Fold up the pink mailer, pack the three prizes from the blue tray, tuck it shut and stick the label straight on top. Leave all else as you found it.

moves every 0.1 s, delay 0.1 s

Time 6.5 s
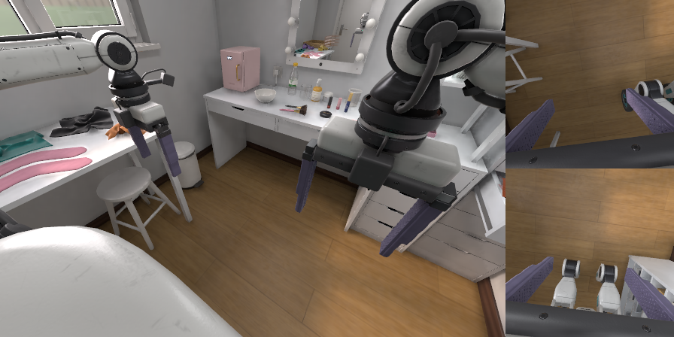C539 R540570293500600500582500442128e596516246 L440582349500600500582500442128e387517295 E535540

L501500501 B500500467
R501500500 B501500461
B501500455
B500500449
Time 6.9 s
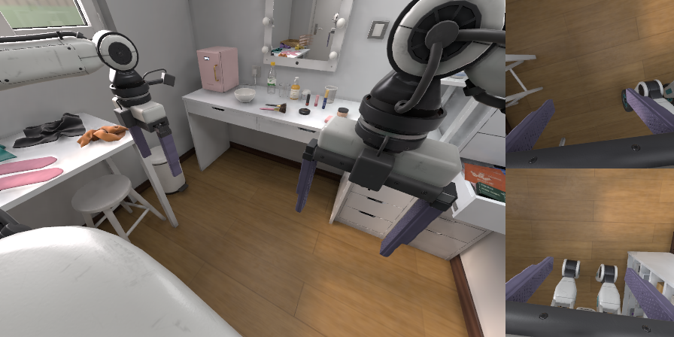C539 R540570293500600500582500442128e596516247 L440582349500600500582500442128e386518294 E535540

B500500444
R500500499 B500500439
L501500500 B500500434
B500500430
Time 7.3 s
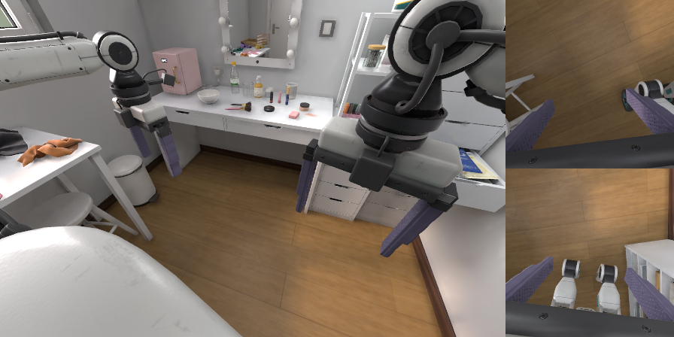C539 R540570293500600500582500442128e596516248 L440582349500600500582500442128e385518293 E535540

B500500427
B500500424
B500500421
B500500419
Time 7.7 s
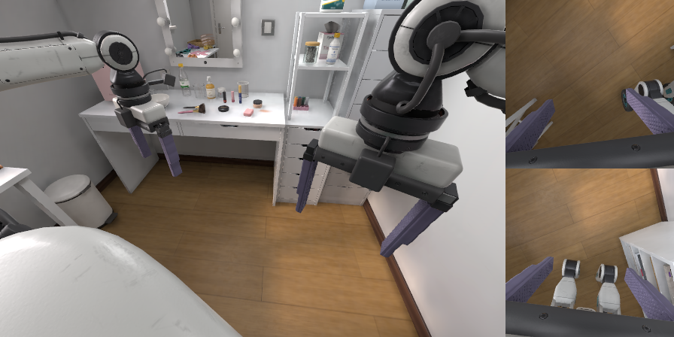C539 R540570293500600500582500442128e596516248 L440582349500600500582500442128e385518293 E535540

B500500417
B500500416
B500500416
B500500417
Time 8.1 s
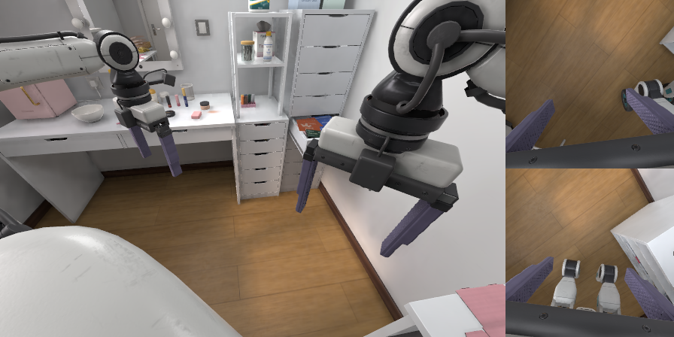C539 R540570293500600500582500442128e596516248 L440582349500600500582500442128e385518293 E535540

B500500417
B500500418
B500500420
B500500423
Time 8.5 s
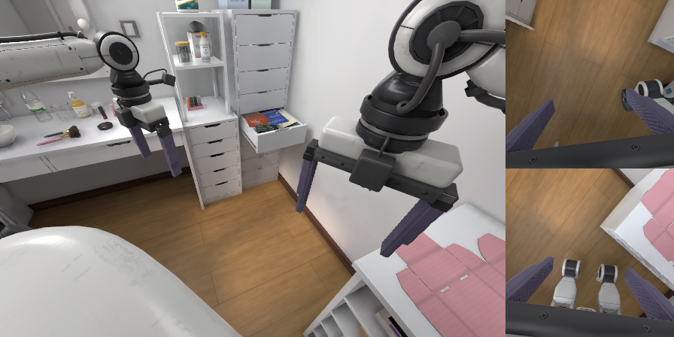C539 R540570293500600500582500442128e596516248 L440582349500600500582500442128e385518293 E535540

B500500426
B500500430
B500500434
B500500438
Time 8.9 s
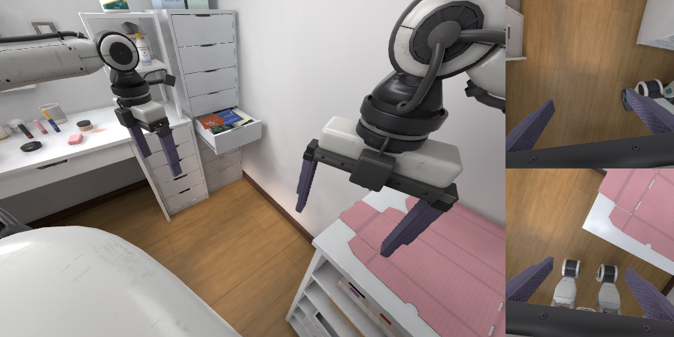C539 R540570293500600500582500442128e596516248 L440582349500600500582500442128e385518293 E535540

B500500443
B500500448
B500500454
B500500460
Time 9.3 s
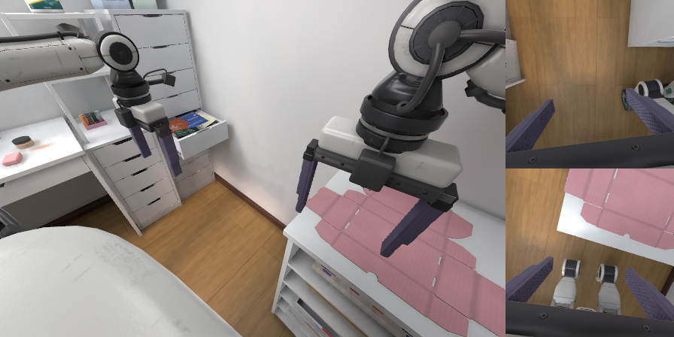C539 R540570293500600500582500442128e596516247 L440582349500600500582500442128e386518294 E535540

B500500466
L499500500 B500500473
B500500480
B500500486
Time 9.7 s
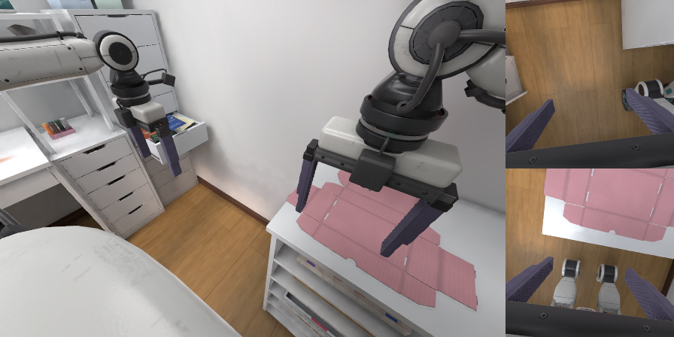C539 R540570293500600500582500442128e596516246 L440582349500600500582500442128e387518295 E535540

R499500501 L499500500 B500501493
hold
hold
hold
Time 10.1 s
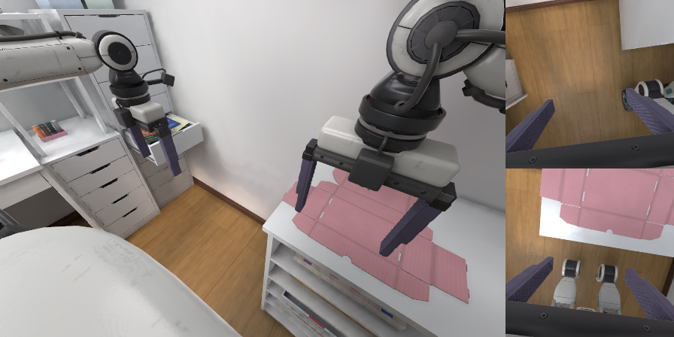C539 R540570293500600500582500442128e597516245 L440582349500600500582500442128e387517296 E535540

hold
hold
hold
E491500
E468501
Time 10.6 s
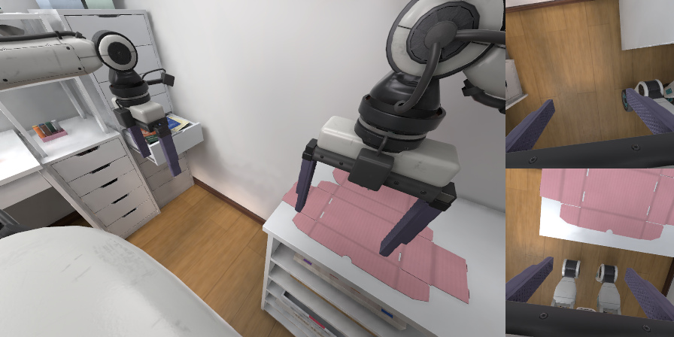C539 R540570293500600500582500442128e596516246 L439582349500600500582500442128e387517295 E535540

E436502
E403503
E378504
E364505
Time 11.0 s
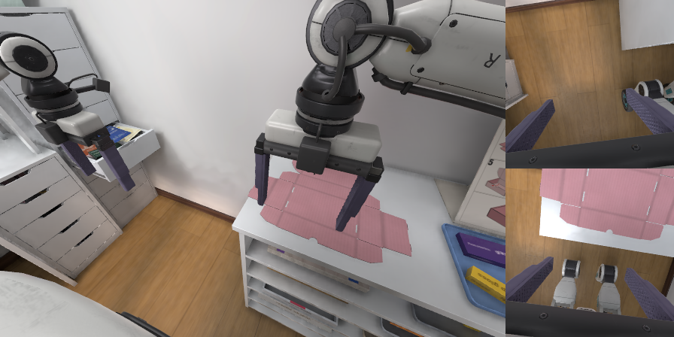C540 R519570301500600500595500468128e587516271 L407582326500600500595500468128e372517260 E519541

E365505
E379504
E406503
E442502
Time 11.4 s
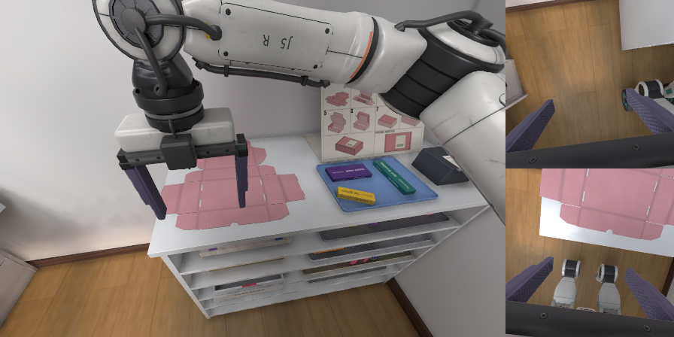C541 R474570297500600500596500528128e546515312 L368581253500600500596500528128e377517178 E484542

hold
hold
hold
hold
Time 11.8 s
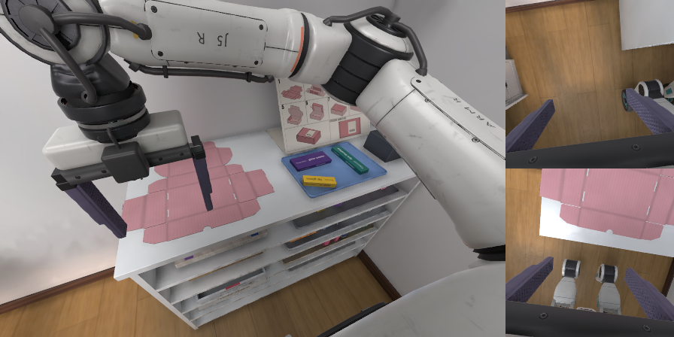C541 R467570293500600500593500537128e538515315 L366581240500600500593500537128e383517166 E478542

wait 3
B504500492
B510500481
B513500476
B509500484
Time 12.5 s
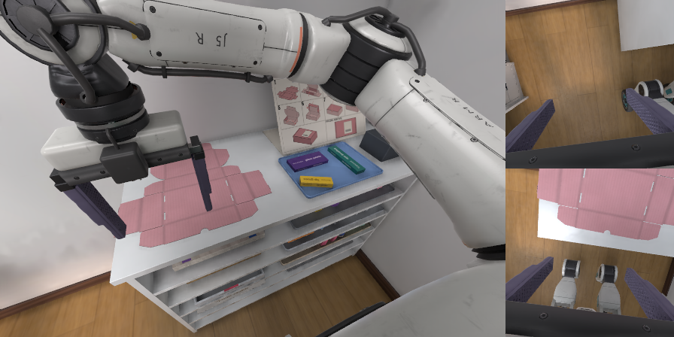C541 R467569293500600500593500537128e538515316 L366581239500600500593500538128e383517167 E478542

hold
hold
hold
hold
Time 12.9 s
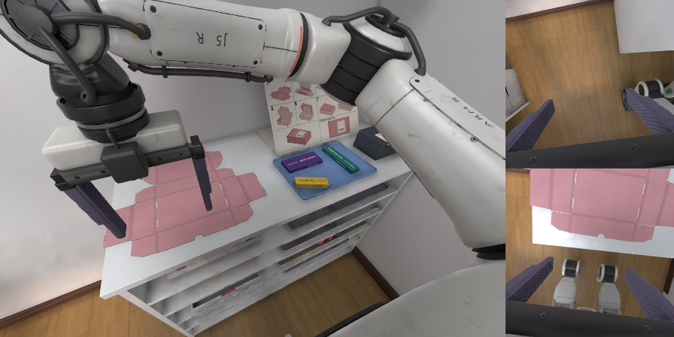C541 R467570293500600500593500537128e538515316 L366581239500600500593500538128e383517166 E478542

hold
hold
hold
L500501502501500500500
L499504507502501500500
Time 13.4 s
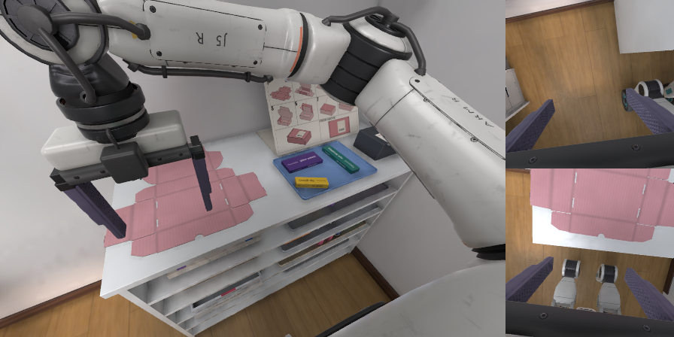C541 R467570293500600500593500537128e538515315 L366581239500600500593500538128e383517166 E478542

L498508513504502500500
L496511519507503499500
L496514525510503499500
L496516532512504500500e493520506
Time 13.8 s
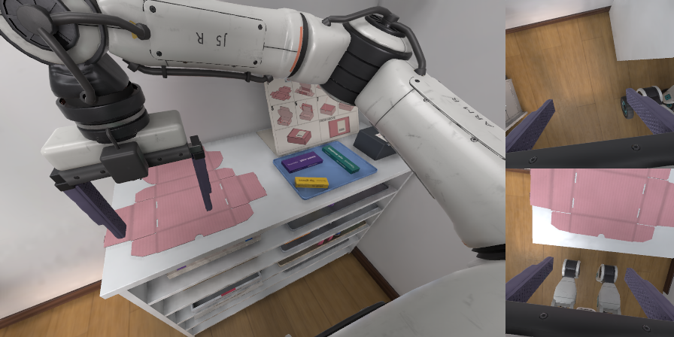C541 R467570293500600500593500537128e538515315 L364585246501600508594496534128e381520167 E478542

L497518539513506501500e492524507
L498518546515507501500e492524510
L500518552517507501500e492525513
L502517559519508502500
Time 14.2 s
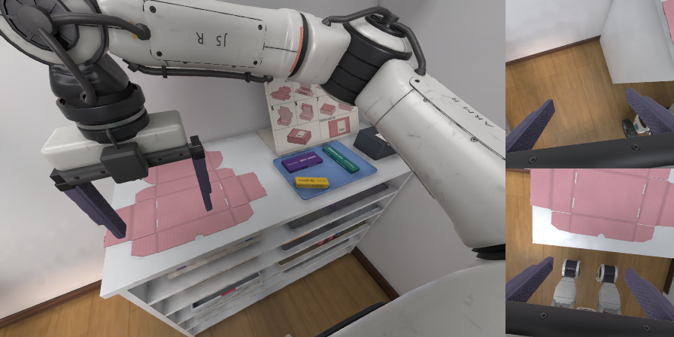C541 R467570293500600500593500537128e538515315 L363593264502596528597491524128e378529171 E478542

L507516565521510503500
L512513571522511504500e493530523
L519508576524512505500e495528528
L526501581525513506500e497530532
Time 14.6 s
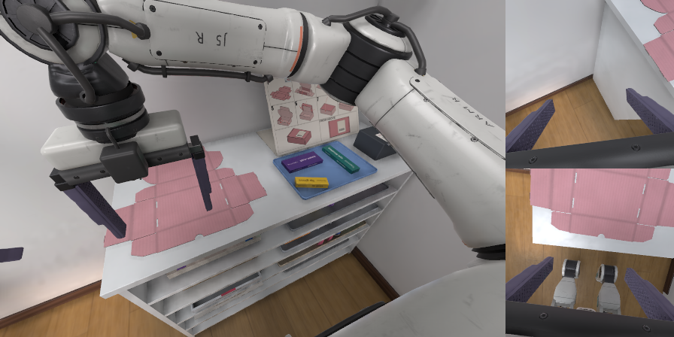C541 R467569293500600500593500537128e538515315 L367599293505583555599490506128e375543180 E478542

L536496581526514507500e499529537
L546487582528515508500e502528540
L558478581530516509500e505526544
L569470577531517510500e508522548
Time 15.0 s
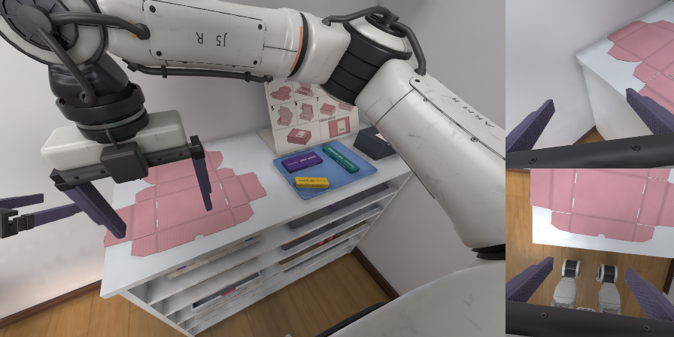C541 R467570293500600500593500537128e538515315 L385596328513557581598503482128e374556196 E478542

L580460570533518512500e512519551
L585451561536519517500e515513553
L579444549538518527500e515503551
L564443535539516536500
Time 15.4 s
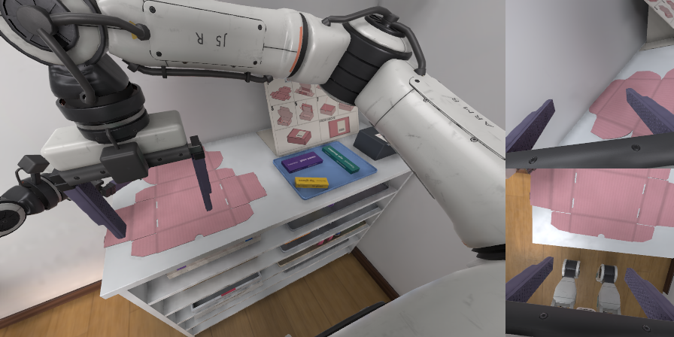C541 R467570293500600500593500537128e538515315 L419578357530518594586539465128e379564219 E478542

L550450522538514541500
L542460511536512543500
L542470503534513543500
L544480496532515543500
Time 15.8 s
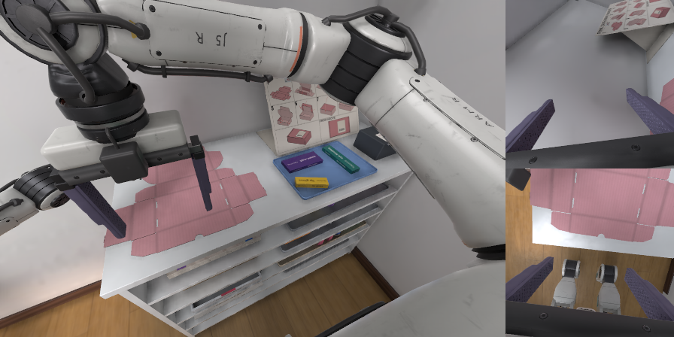C541 R467569293500600500593500537128e538515315 L441558366548490587537593490128e384559235 E478542

L545490491530516543500
L543502486527517542500
L538513483525519541500
L530522482523520540500
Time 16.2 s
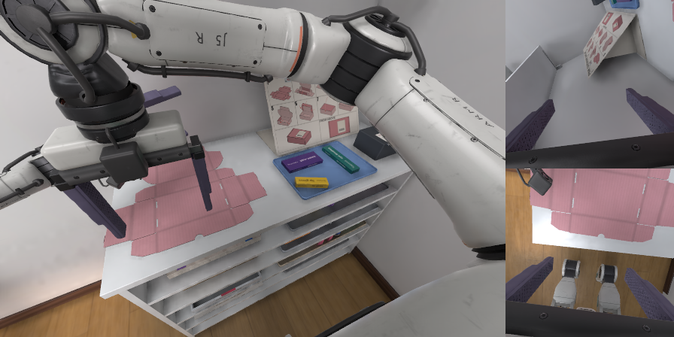C541 R467569293500600500593500537128e538515315 L460556361574496567476592532128e387549244 E478542

L521529482520520539500e510479515
L511534482517520538500
L500536483514519536500
L490536485511518534500
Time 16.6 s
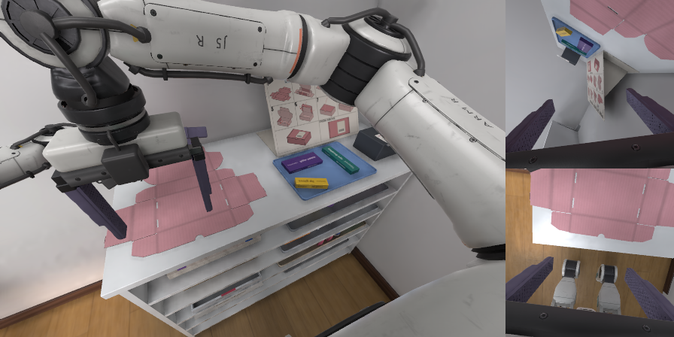C541 R467570293500600500593500537128e538515315 L467569354585526545448553567128e391540251 E478542

L482533487509517532500
L478529488507515530500
L474525490505513527500
L472520493503512524500
